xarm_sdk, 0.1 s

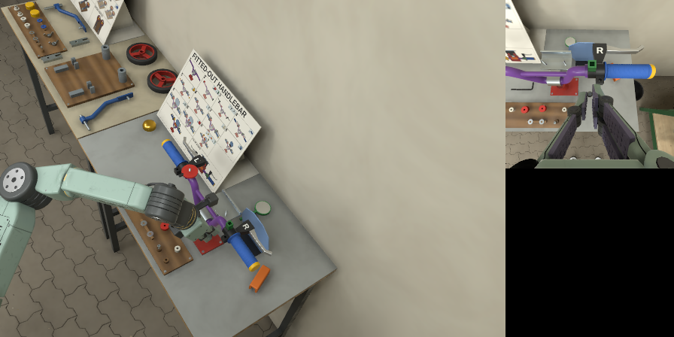R 807 -30 244, 49 0 -87, 1 -100 1, 8. Base. Camera 454 -502 1263, 44 45 -78, 82 -56 14
arm.set_servo_cartesian([806.9, -29.9, 244.4, 179.4, -29.1, 0.6])
arm.set_gripper_position(55)
base.move(0.0, 0.0, 0.0)

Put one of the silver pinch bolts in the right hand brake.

arm.set_servo_cartesian([829.6, -48.4, 253.4, 179.8, -29.8, 0.5])
arm.set_gripper_position(3)
base.move(0.0, 0.1, 0.0)
